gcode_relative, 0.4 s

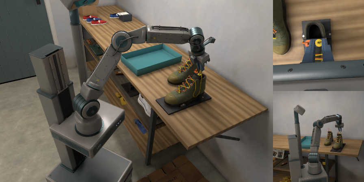R 521 451 228, 23 36 -90, 84 -54 0, 13. Base. Camera 645 -578 820, -35 70 -62, 88 48 4

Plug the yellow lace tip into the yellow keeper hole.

G91 G1 X0.1 Y0.6 Z3.5 A-3.0 B1.8 C-0.1 S13.5
